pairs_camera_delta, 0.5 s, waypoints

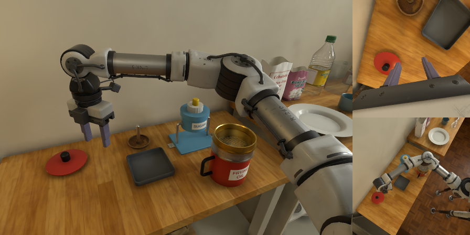R -226 62 584, -2 86 51, 92 22 -32, 54. Camera 474, 3 -85 -52

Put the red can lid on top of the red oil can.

position x=-123 y=+31 z=+34 rotation rx=+0.4 ry=-0.3 rz=+0.4
